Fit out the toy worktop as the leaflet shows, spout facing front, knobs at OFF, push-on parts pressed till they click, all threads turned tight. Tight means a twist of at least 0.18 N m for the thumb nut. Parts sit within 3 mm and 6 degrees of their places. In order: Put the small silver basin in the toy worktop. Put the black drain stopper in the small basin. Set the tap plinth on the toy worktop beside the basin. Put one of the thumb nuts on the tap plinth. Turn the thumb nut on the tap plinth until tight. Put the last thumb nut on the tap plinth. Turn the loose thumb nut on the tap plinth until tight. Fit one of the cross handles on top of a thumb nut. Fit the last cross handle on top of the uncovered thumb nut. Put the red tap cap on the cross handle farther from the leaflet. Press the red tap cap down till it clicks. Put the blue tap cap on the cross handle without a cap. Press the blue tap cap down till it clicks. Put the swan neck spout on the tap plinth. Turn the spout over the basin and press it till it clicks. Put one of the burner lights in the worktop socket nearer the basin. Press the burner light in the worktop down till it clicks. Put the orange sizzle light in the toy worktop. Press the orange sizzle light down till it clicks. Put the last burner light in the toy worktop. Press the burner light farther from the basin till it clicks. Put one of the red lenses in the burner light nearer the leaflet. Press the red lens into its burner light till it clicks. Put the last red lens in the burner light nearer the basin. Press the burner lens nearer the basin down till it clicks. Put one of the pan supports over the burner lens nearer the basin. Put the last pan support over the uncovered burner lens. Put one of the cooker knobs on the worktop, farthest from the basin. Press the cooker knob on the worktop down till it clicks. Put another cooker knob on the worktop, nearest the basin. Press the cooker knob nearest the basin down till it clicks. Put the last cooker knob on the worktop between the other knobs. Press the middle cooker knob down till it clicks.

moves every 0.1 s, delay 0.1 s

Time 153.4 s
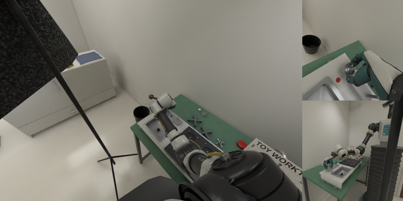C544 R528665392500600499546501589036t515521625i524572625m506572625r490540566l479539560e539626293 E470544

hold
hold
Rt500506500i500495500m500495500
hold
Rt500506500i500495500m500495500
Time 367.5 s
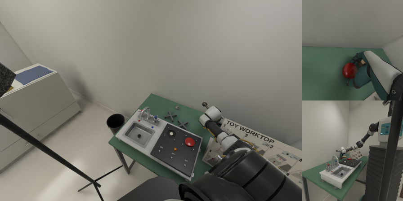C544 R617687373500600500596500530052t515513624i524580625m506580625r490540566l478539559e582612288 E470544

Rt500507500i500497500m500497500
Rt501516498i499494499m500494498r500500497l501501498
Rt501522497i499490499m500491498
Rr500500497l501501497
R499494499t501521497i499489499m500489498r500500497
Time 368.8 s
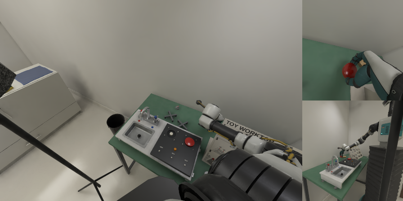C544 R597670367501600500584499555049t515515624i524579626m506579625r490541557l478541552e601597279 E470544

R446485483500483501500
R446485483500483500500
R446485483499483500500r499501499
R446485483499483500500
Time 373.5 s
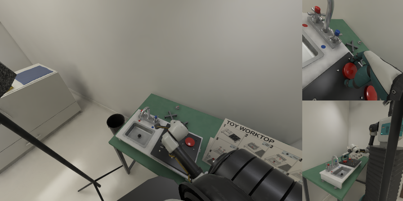C544 R532667347500600500522500598066t515507625i524587626m506587626r490543559l478541554e563632252 E470544

Rt500501500m500499500r500498505l500500503
R499498500l500500502
R499494500r500500504l500500502
R499487500
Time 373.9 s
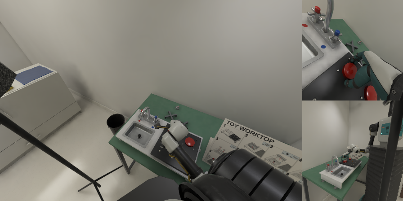C544 R532666346499600500522500598065t515507625i524587626m506586626r490540564l478540557e564632252 E470544

R502485511
R507489532l501500501
R509496538
R505501526
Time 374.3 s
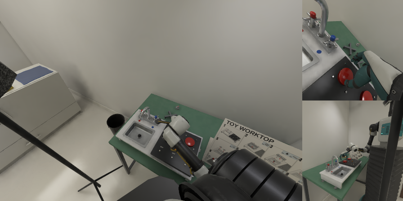C544 R535662356499600500521500598064t515507625i524587626m506586626r490540566l479540559e568629262 E470544

R501505508l500499501
R498506499
R498509497
R499514498
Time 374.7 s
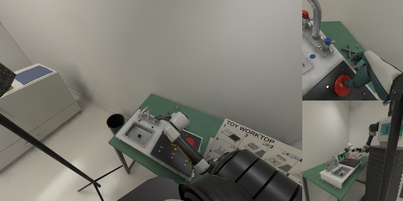C544 R535664358499600500521500598064t514508624i524587626m506586626r490540566l478539560e567630263 E470544

R500518499t501499500
R500517499500501499500
hold
R501516497t503500501
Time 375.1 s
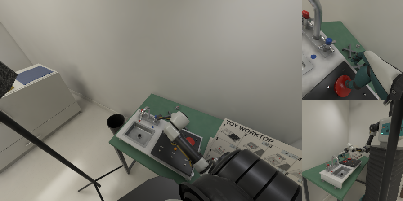C544 R535665359499600499521501598065t513506624i524587626m506586626r490540566l478539560e567630266 E470544

hold
R501515496t504501501
R501508496t505502501
R501501496
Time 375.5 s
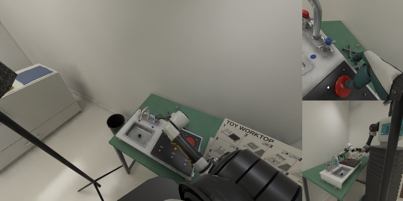C544 R535665359499600498521502598065t514507624i524587626m506586626r490540566l478539560e567629266 E470544

R500495497
R499490500503499499500t503500501
R499487510502491499500t501500501
R500488522501482500500t498500500
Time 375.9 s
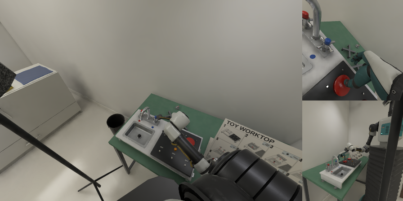C544 R535662359500600499518501598064t518508625i524587626m506586626r490540566l478539560e569628265 E470544

R501495533501473500500
R502503539500467500500
R503508542500464500500
R502509543500463500500t499499500
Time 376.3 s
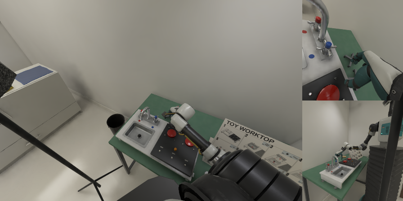C544 R536663373500600499477501597064t516508625i524587626m506586626r490540566l478539560e578620278 E470544

R502509541501465500500
R502508539501467501500
R502509536501469501500
R502510534501470501500
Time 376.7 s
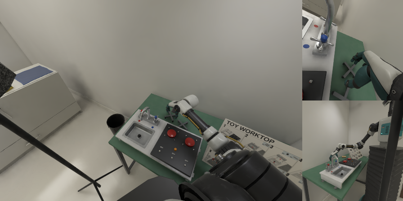C544 R538667388500600499437501578065t515507625i524587626m506586626r490540566l478539560e574615293 E470544

R502512529501473500500
R500514521501479500500
R499515511501486500500
R499509503
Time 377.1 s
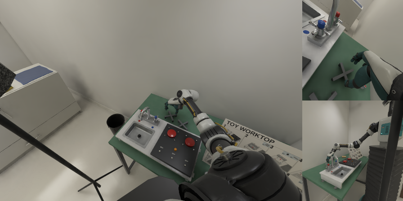C544 R538673397499600499417500557065t515507625i524587626m506586626r490540566l478539560e562611307 E470544

hold
R501498498
hold
R500499499t500501500m500497500
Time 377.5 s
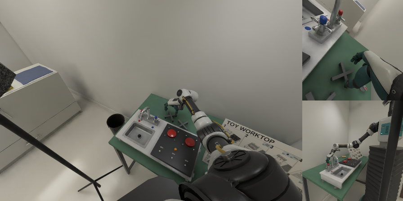C544 R538674397500600500417500555065t515507625i524587626m506586626r490540566l478539560e561611308 E470544

R500507499t500510500i500490500m500488500
R500519499m500488500
R500524498500500499500t500510500i500490500m500494500
R499521498t500503500i500494500m500496500
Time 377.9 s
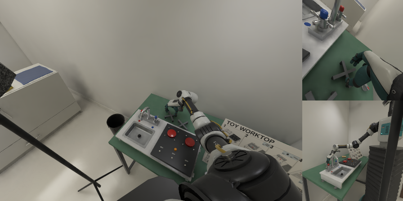C544 R539680397500600500417500555045t515516625i524577626m506575626r490540566l478539560e557611309 E470544

R500514499t500503500
R500509498t500500499i500498499m500498499
R499503498t500508499i499495499m500496499r500500499l501500499
R499500498t500502500i500499500m500500499r500500501l501500500
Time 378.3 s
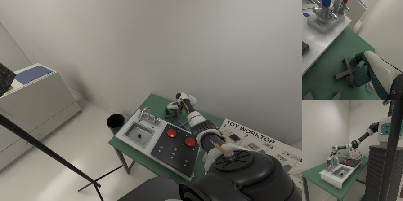C544 R539685397500600500417501555038t515519624i524572625m506572625r490540566l478539560e554610311 E470544

hold
Rm500502500r500500501
Ri500501500
Rm500500501
hold
R501497497
hold
